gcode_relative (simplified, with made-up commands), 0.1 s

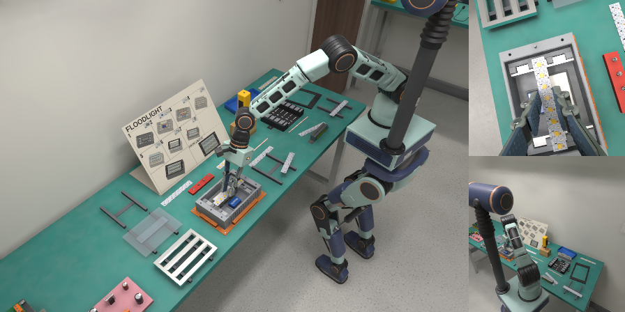R 226 649 84, -7 34 -94, 98 19 0, 22. Base. Camera -492 1201 1112, 56 -46 -69, -64 -77 -1

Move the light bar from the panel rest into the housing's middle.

G91 G1 X-0.3 Y0.0 Z-7.1 A0.0 B0.0 C0.0 S19.8
